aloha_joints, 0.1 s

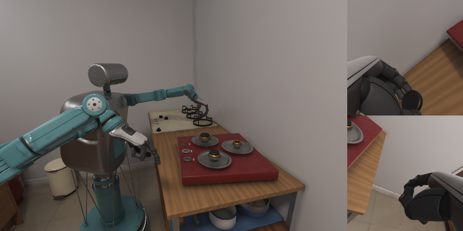R joints 124 102 -81 130 -97 85 -144, 403 -440 233, 0 0 -100, 99 -17 0, 0, tips 32 78 95, 29 110 121, 5 40 64. L joints 103 42 -78 78 57 -80 56, 686 300 168, -1 0 -100, -94 -34 1, 31, tips 15 -23 124, 21 -70 126, 4 -68 125. Torso joints 194. Base. Camera 563 -893 529, -8 95 -29, 100 7 -5
[1.789, 0.725, -1.361, 1.370, 0.991, -1.402, 0.979, 0.32, 0.015, -0.023, 0.124, 0.021, -0.070, 0.126, 0.004, -0.068, 0.125, 2.165, 1.781, -1.410, 2.263, -1.691, 1.492, -2.512, 0.00, 0.032, 0.078, 0.095, 0.029, 0.110, 0.121, 0.005, 0.040, 0.064, 0.194, 0.000, 0.000, 0.000]

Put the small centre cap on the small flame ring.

[1.794, 0.577, -1.381, 1.182, 1.007, -1.302, 0.866, 0.17, 0.015, -0.037, 0.121, 0.020, -0.059, 0.123, 0.004, -0.065, 0.124, 2.162, 1.783, -1.415, 2.264, -1.693, 1.485, -2.513, 0.00, 0.032, 0.078, 0.095, 0.029, 0.110, 0.121, 0.005, 0.040, 0.064, 0.196, 0.000, 0.000, 0.000]
